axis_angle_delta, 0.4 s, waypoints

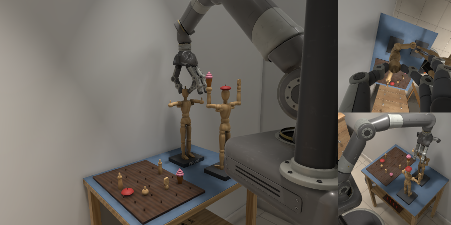R 699 1 361, 0 0 -100, -85 -53 0, 26, tips 0 -26 176, 30 95 176, 0 24 177, -30 95 176. Camera -278 472 454, 91 -36 -19, -37 -93 -3

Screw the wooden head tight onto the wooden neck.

position: -0.1 -0.1 -0.4; rotation: 0.00 0.03 -1.00 11.5; gripper: 1.2; thumb: 0.0 2.4 -1.0; index: 0.0 0.0 0.0; middle: 0.0 -3.1 -1.3; ring: 0.0 0.0 0.0
